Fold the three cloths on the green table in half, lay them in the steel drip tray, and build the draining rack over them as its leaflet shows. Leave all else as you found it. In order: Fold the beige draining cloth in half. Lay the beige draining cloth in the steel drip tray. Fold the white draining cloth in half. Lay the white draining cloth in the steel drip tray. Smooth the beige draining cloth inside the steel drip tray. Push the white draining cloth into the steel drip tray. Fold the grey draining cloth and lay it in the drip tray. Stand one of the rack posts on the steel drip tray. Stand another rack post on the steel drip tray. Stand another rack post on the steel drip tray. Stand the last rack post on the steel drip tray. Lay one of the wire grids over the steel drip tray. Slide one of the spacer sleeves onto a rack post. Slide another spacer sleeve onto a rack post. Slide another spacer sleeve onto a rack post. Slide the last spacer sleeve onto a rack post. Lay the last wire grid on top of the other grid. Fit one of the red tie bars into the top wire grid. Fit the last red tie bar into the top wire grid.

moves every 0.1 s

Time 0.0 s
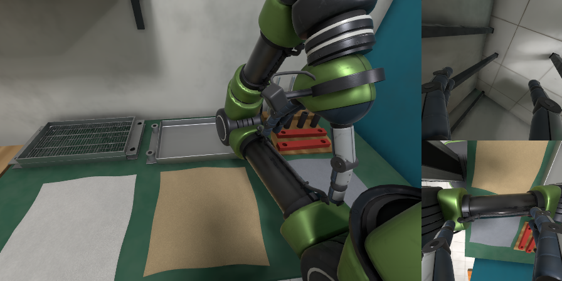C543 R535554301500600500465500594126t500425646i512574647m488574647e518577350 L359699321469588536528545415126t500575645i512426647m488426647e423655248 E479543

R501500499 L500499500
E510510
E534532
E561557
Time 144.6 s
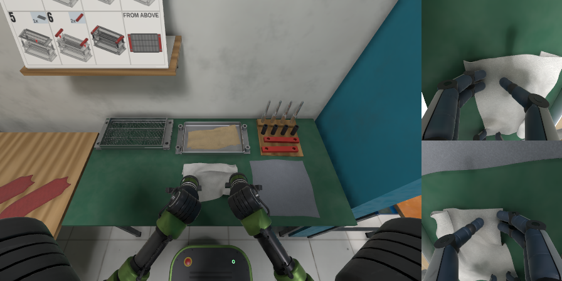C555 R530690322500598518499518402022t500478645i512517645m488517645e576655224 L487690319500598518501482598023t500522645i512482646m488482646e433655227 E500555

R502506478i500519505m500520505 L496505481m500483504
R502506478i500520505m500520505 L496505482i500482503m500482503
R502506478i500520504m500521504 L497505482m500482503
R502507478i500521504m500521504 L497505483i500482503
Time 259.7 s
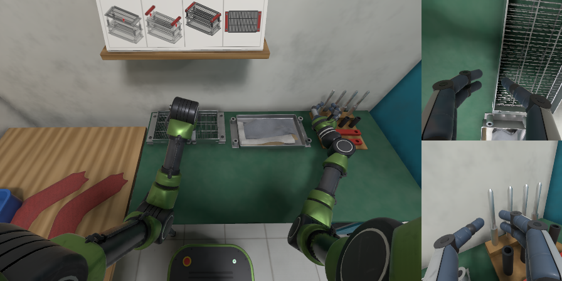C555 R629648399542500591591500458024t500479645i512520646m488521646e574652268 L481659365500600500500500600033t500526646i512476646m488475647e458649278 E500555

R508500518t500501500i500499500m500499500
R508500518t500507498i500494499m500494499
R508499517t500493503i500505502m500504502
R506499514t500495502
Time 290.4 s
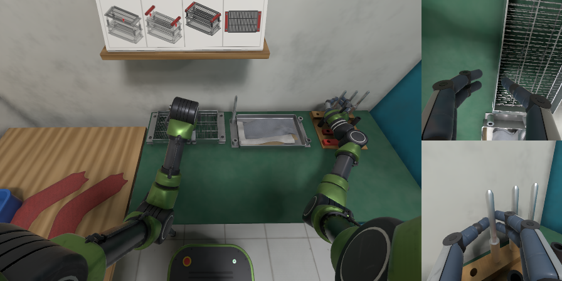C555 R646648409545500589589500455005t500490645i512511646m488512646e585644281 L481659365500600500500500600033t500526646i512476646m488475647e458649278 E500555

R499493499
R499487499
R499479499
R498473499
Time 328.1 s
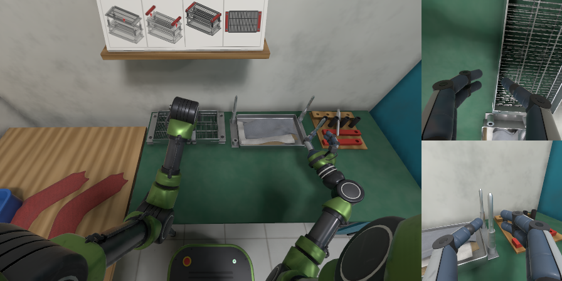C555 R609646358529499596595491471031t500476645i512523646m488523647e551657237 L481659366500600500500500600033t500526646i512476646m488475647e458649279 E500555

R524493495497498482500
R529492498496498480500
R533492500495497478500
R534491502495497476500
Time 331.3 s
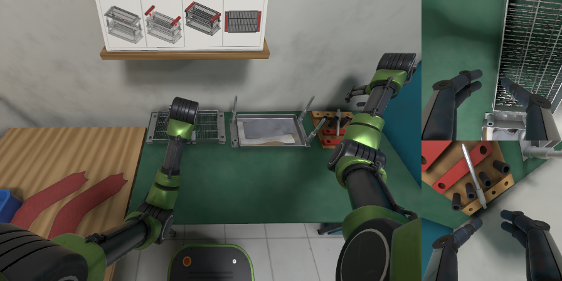C556 R655640398496589545413474543031t500476645i512523646m488524647e599612310 L481659365500600500500500600033t500526646i512476646m488475647e458649278 E500555

R499508509484493488500
R500509507486494489500
R500510506487494491500
R499509504489495492500
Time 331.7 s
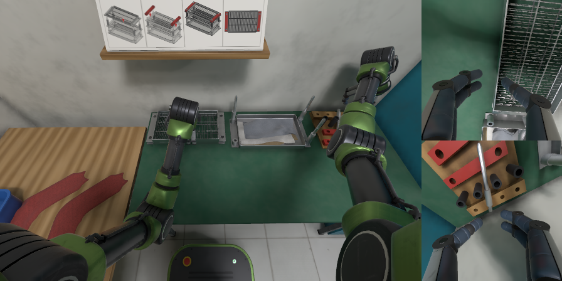C556 R656643401505596528408493538031t500476645i512523646m488524647e596604316 L481659365500600500500500600033t500526646i512476646m488475647e458649278 E500555

R498506502493497495500
hold
R499500499
R499499499500500499500
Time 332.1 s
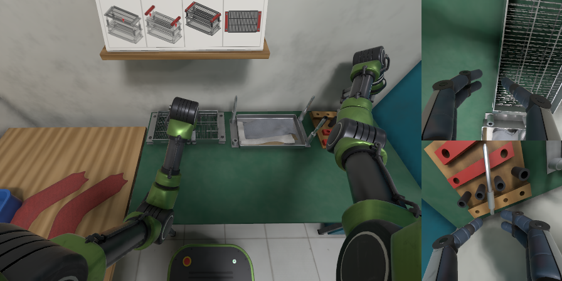C556 R656645402508597522407500536031t500476645i512523646m488524647e595601318 L481659365500600500500500600033t500526646i512476646m488475647e458649278 E500555

hold
hold
hold
R499499499 L499499499
R499503498e500501501 L499498499e501503504
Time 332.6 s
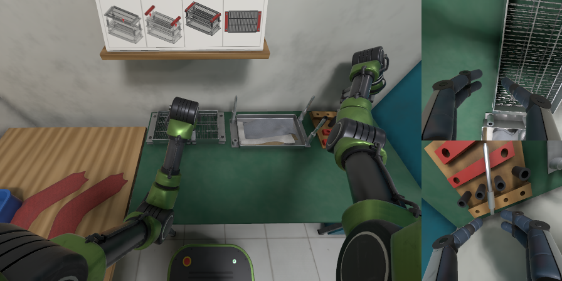C556 R656646402509597522407500536031t500476645i512523646m488524647e595601319 L481659365500600500500500600033t500526646i512476646m488475647e458649278 E500555

R499508498e500507501 Le502507507
R499514498e500513501 Le503512510
R499517499e500517502 Le504514511
R499519499e500518502 Le504515512
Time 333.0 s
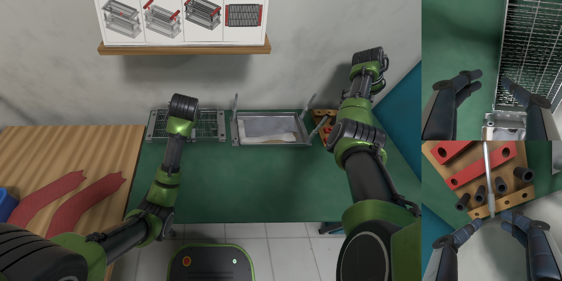C555 R654648399509597522407500536031t500476645i512523646m488524647e594604316 L480657363500600500500500600033t500526646i512476646m488475647e457651278 E500555

R499518499e500517501 L499499499e504514512
R498515498e500515501 L499500499e503512510
R498510498e500510501 Le502508508
hold
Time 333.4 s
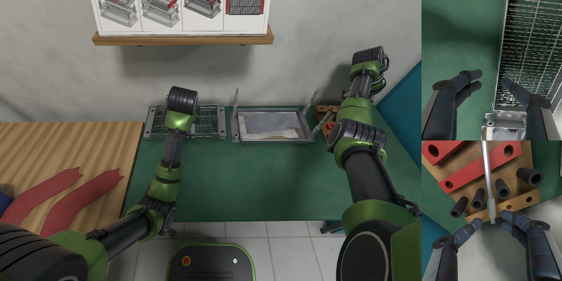C555 R658645405509597522407500535031t500476645i512523646m488524647e598601321 L484648367500600500499500600033t500526646i512476646m488475647e463646285 E500555

R499501499
hold
hold
hold
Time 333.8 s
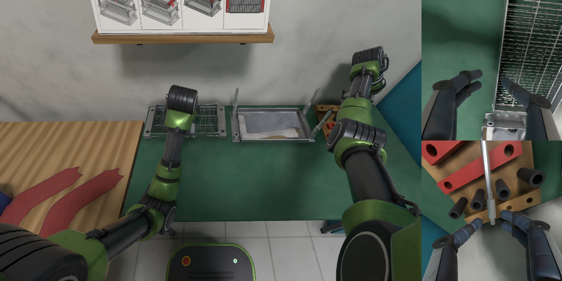C555 R659646405509597522407500537031t500476645i512523646m488524647e597602322 L484649370500600500501500600033t500526646i512476646m488475647e462647288 E500555

R499500499
R499502499
R499504499
R499505499
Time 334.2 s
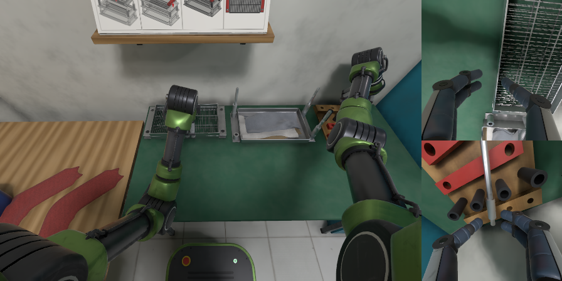C555 R659647405509597522407500537031t500476645i512523646m488524647e597602322 L484649370500600500501500600033t500526646i512476646m488475647e462647288 E500555

R499505500
R500505500
R500505500
R499506500
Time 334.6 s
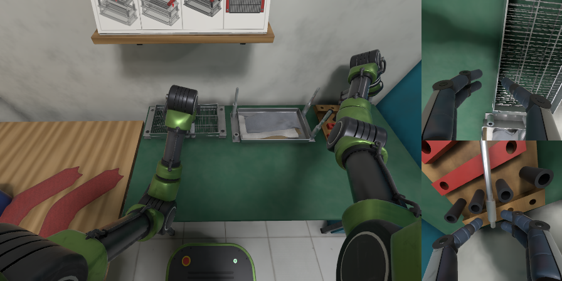C555 R659649405509597522407500537031t500476645i512523646m488524647e597601322 L484649370500600500501500600033t500526646i512476646m488475647e462647288 E500555

R499506500
R499506500
R499506500
R499505500
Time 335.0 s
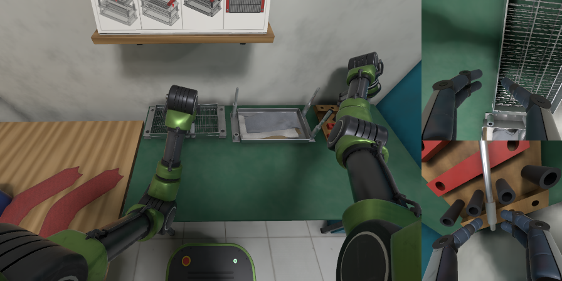C555 R659652406509597522407500537031t500476645i512523646m488524647e598600323 L484649370500600500501500600033t500526646i512476646m488475647e462647288 E500555

R499505500
R500505500
R500505500
R500505499
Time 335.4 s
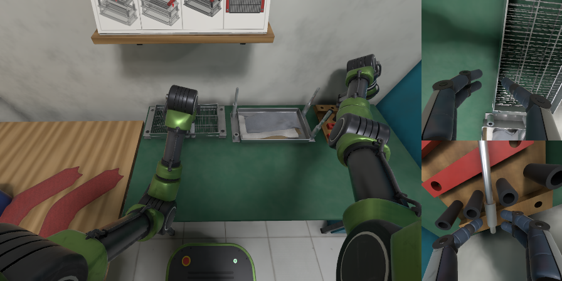C555 R659654406509597522407500537031t500476645i512523646m488524647e598599323 L484649370500600500501500600033t500526646i512476646m488475647e462647288 E500555

R499505499
R499505499
R499504500
R499504499
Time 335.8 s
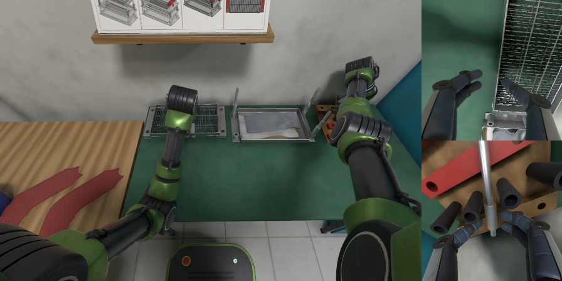C555 R660657407509597522407500537031t500476645i512523646m488524647e598597324 L484649370500600500501500600033t500526646i512476646m488475647e461647288 E500555

R499503499
hold
R499500499
R498501498
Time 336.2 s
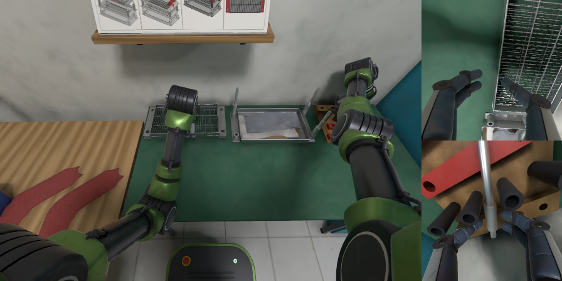C555 R660658407509597522407500537031t500476645i512523646m488524647e598596324 L484649370500600500501500600033t500526646i512476646m488475647e462647288 E500555

hold
R498501498i500501501
R499501498
R499499498i500502501
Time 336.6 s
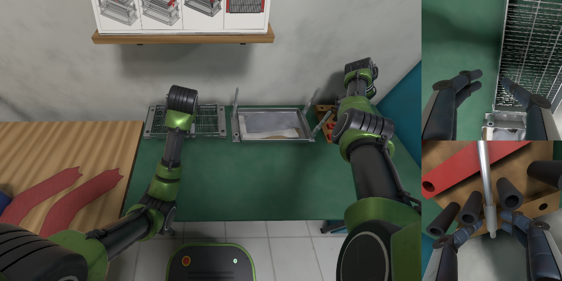C555 R660658407509597522407500537030t500476645i512523646m488524647e599595325 L484649370500600500501500600033t500526646i512476646m488475647e462647288 E500555

hold
hold
R498499498i500502501
hold
hold
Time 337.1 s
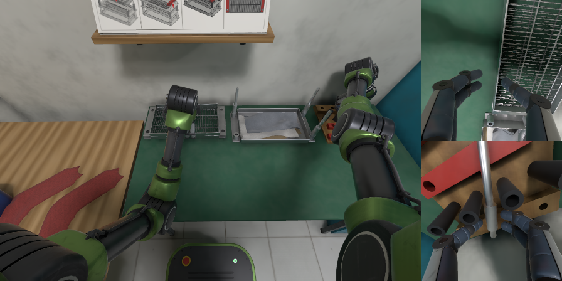C555 R660658407509597522407500537031t500476645i512523646m488524647e599595325 L484649370500600500501500600033t500526646i512476646m488475647e462647288 E500555

Rt500504501i500496501m500494500
hold
Rt500504500i500495500
Rt500506500i500494500m500494500
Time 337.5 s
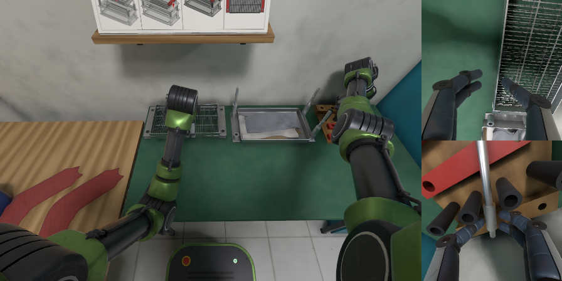C555 R660657407509597522407500537023t500479646i512520647m488519647e599595325 L484649370500600500501500600033t500526646i512476646m488475647e462647288 E500555

Rt500506500i500494500m500494500
Ri500494500m500494500
Rt500500499i500494500m500499500
Rt500506498i500496498m500495498
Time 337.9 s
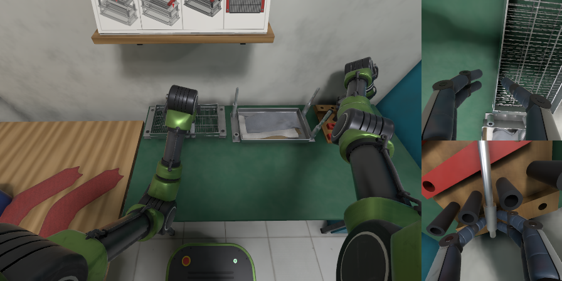C555 R660658407509597522407500537016t500482646i512516647m488516648e598595325 L484649370500600500501500600033t500526646i512476646m488475647e462647288 E500555

Rt500512495i500492496m500491496
Rt500519492i500488495m500486494
Rt500519492i500488495
Ri500487495
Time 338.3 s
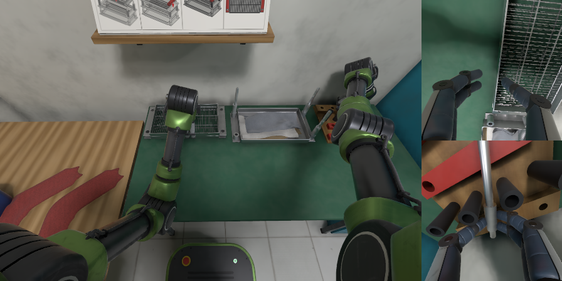C555 R660658407509597522407500537014t500484645i512515646m488515647e598596324 L484649370500600500501500600033t500526646i512476646m488475647e462647288 E500555

Rt500517493
hold
Rm500486494
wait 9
R498498497
hold
hold
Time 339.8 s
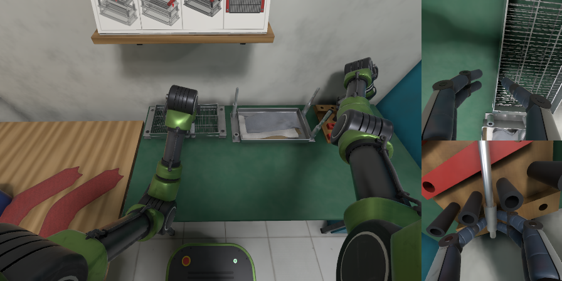C555 R660658407509597522407500537014t500484645i512515646m488515647e598596324 L484649370500600500501500600033t500526646i512476646m488475647e462647288 E500555

hold
hold
hold
R498497497
R498495497
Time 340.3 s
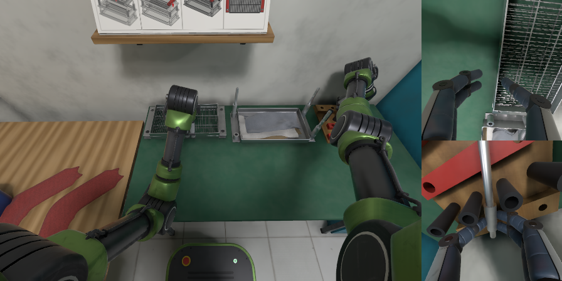C555 R659658407509597522407500537014t500484645i512515646m488515647e598597324 L484649370500600500501500600033t500526646i512476646m488475647e461647288 E500555

R498494497
R498492497
R498492496
R498491496
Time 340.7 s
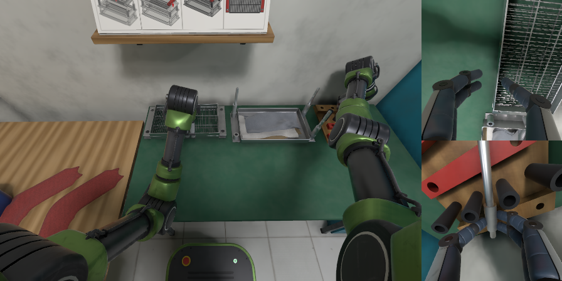C555 R659656406509597522407500537014t500484645i512515646m488515647e598599323 L484649370500600500501500600033t500526646i512476646m488475647e461647288 E500555

R498492496
R498493497
hold
hold
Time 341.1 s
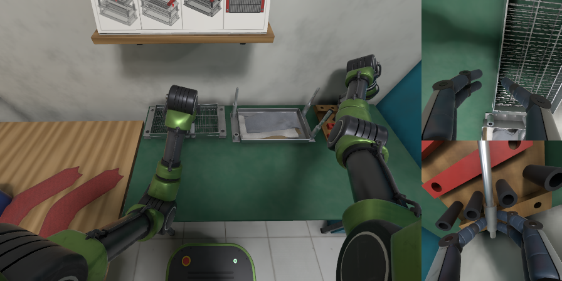C555 R659654406509597522407500537014t500484645i512515646m488515647e597600323 L484649370500600500501500600033t500526646i512476646m488475647e461647288 E500555

R499498498
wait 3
R498497498
R498494498
R498491497
R498488496
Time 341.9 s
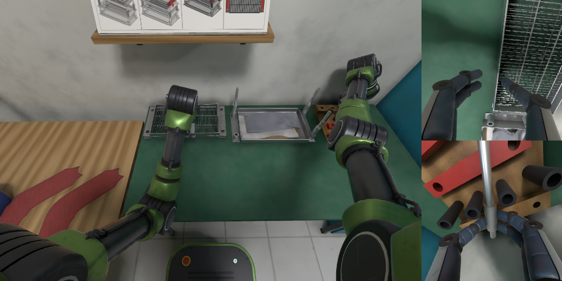C555 R659653406509597522407500537014t500484645i512515646m488515647e597601323 L484649370500600500501500600033t500526646i512476646m488475647e461647288 E500555

R498486495
R497484495
R497481495501500500500
R497479494504503502500
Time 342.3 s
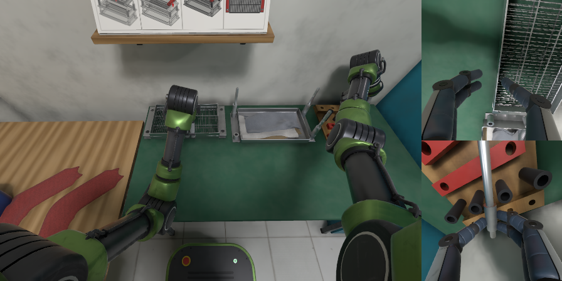C555 R659649405509597522407500537014t500484645i512515646m488515647e597603322 L484649370500600500501500600033t500526646i512476646m488475647e461647288 E500555

R497478493507505504500
R498478492510508506500
R498478492512509507500
R498480492514511508500
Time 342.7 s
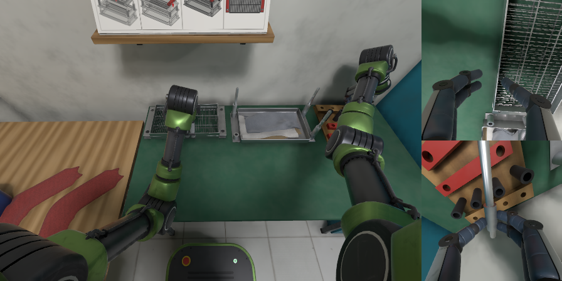C555 R658641403506595532410491544014t500484645i512515646m488515647e598607319 L484649370500600500501500600033t500526646i512476646m488475647e462647288 E500555

R498482492515512509500
R498484491516513510500
R499485489517513510500
R499485488517514511500
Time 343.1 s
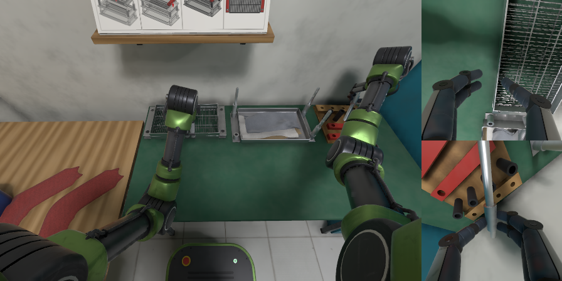C555 R658636401502587548420473553014t500484645i512515646m488515647e600613314 L484649370500600500501500600033t500526646i512476646m488475647e461647288 E500555

R499485488517515512500
R500486487518516513500
R499488487518516514500
R499489486519517514500
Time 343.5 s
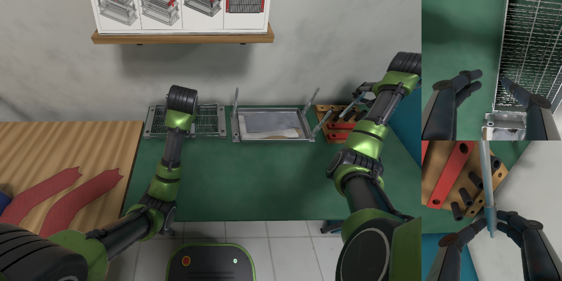C555 R658632398501577563433453558014t500484645i512515646m488515647e601620308 L484649370500600500501500600033t500526646i512476646m488475647e461647288 E500555

R498491486519517515500t500516493i500486494
R499493485519518516500
R498495484519518518500
R498496482518518518500
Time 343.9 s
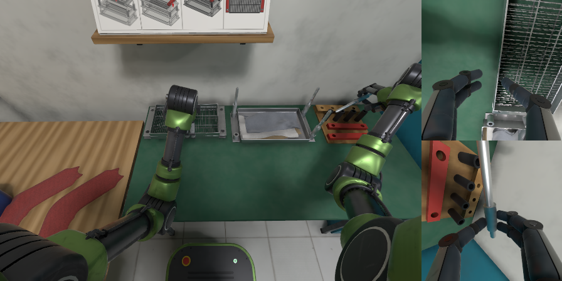C555 R657629393504559580459428556014t500484645i512515646m488515647e601627300 L484649370500600500501500600033t500526646i512476646m488475647e461647288 E500555

R496497481518518519500
R495498479518519520500
R494499477518519521500
R493499475517518522500
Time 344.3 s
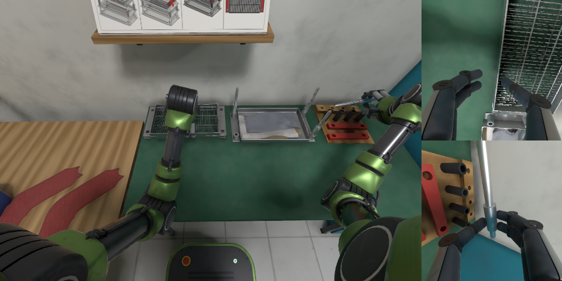C555 R656628387512543590489411544014t500484645i512515646m488515647e599635291 L484649370500600500501500600033t500526646i512476646m488475647e461647288 E500555

R492498475517517522500
R491498474517517523500
R490498474516517524500
R489499474515516524500
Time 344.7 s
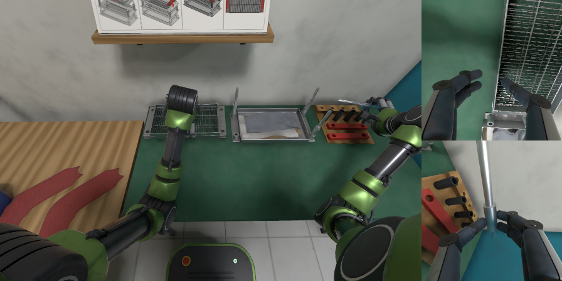C555 R654628379522529593521405525014t500484645i512515646m488514646e594643281 L484649370500600500501500600033t500526646i512476646m488475647e461647289 E500555

R489499476515515525500
R488499478514514525500
R487499479514513526500
R486499481513512526500
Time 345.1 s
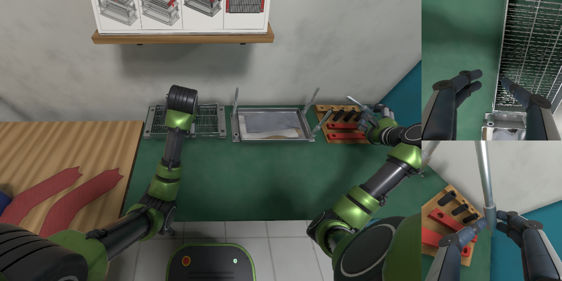C555 R650628371531521593551414503013t500484645i512515646m488514646e588649273 L484649370500600500501500600033t500526646i512476646m488475647e462647289 E500555

R485499483513511526500
R485500485512510526500
R484501485511509525500
R483503486510507525500
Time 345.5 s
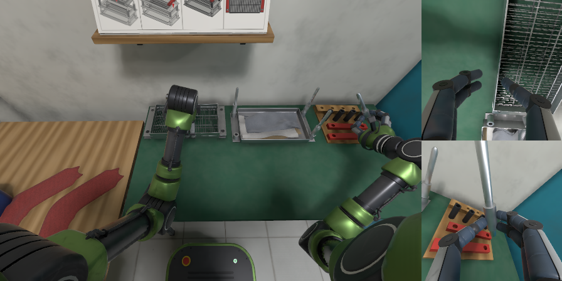C555 R646628366536518591573434484013t500484645i512515646m488514646e582652266 L484649370500600500501500600033t500526646i512476646m488475647e462647289 E500555

R482503486510506525500
R481504486509505524500
R480505486509504523500
R479506486508503522500
